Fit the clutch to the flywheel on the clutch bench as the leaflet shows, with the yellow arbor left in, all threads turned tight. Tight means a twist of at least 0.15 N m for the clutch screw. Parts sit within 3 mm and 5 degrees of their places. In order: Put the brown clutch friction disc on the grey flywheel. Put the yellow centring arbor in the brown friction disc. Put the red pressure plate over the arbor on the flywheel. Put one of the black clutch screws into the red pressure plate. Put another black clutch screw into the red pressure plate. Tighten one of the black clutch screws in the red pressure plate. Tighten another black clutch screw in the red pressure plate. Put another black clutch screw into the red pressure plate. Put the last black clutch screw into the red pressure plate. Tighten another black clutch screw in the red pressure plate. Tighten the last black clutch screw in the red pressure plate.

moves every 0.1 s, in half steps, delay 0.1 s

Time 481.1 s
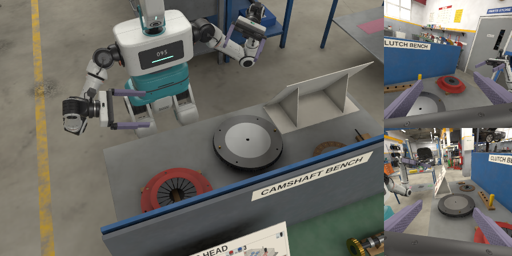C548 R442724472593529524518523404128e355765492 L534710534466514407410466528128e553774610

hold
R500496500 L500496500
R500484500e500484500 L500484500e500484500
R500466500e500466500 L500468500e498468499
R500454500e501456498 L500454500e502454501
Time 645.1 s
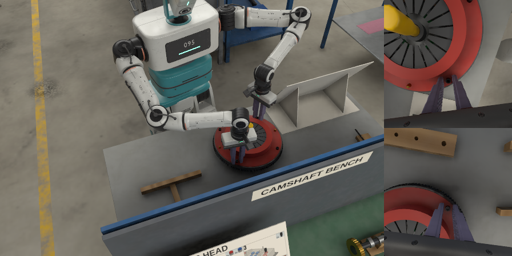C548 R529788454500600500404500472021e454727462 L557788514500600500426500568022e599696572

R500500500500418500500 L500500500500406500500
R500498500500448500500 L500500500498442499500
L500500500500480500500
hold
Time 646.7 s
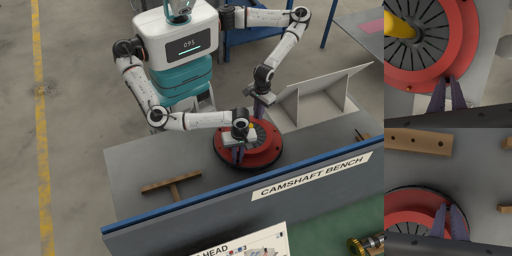C548 R529788454500600500400500493012e454728463 L557788514500600500445500584012e599696572

R498500499500588500500 L502500501501600498500
R498500499499588502500e505518512 L502500499501600498500e502492494
R498500499501590502510 L502500499501600498510
R500500500502590501500 L501500498500600500500
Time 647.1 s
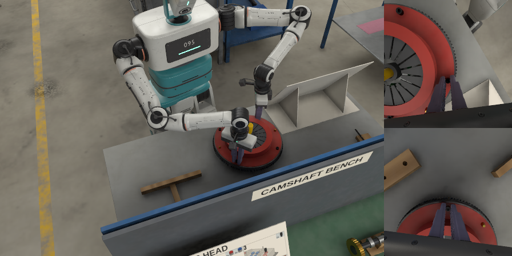C548 R529788454500600500418500557012e455731464 L557788514500600500519500598012e599695571

R500500500500584500500 L498500499500594500500e499490496
R500500500500552500500 L498500499500560500500
hold
R500500500499502502500
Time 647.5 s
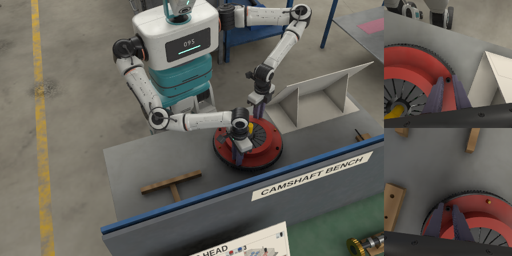C548 R529787454500600500462500592022e455733466 L557787514500600500573500568022e599693570

hold
hold
hold
R500500500501450498500 L500500500500458500500
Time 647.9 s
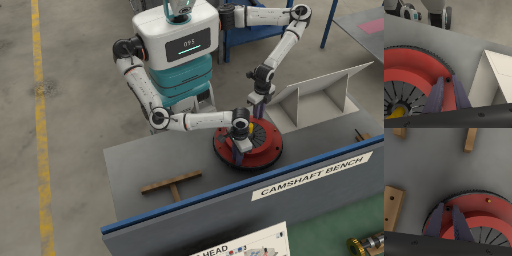C548 R528787454500600500463500593022e456733466 L557788514500600500574500567022e599693570

R500500500501400498500 L500500500500416500500
R500500500500384500500e495488488 L501500502500400500500
R500500500500384500500 L502500501500400500500e501506504
R500500500500382500500 L500500500500400500500
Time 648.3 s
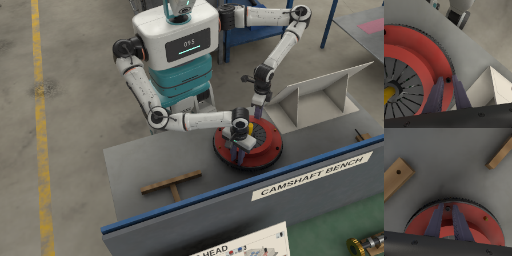C548 R528788454500600500417500556022e455731464 L557788514500600500532500595022e599695571

R500500500500382500500 L498500499500400500500
R500500500501384498500 L499500502500398500500e501500502
R500500500501384498500 L502500501498398499500
R500500500500382500500 L501500498498400499500
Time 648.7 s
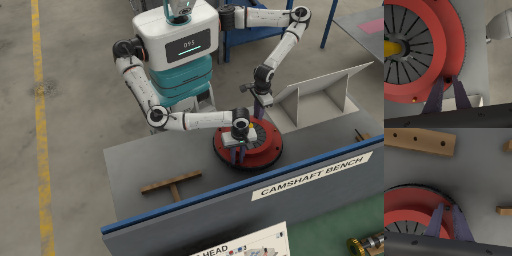C548 R528788454500600500404500470022e454727462 L557787514500600500457500590022e599696571

R500500500500382500500 L500500500499400502500
R500498500500384500500 L500500500499400502500e499504502
R500500500500392500478 L498500499500406500478
R500500500500432500500 L498500499500442500500
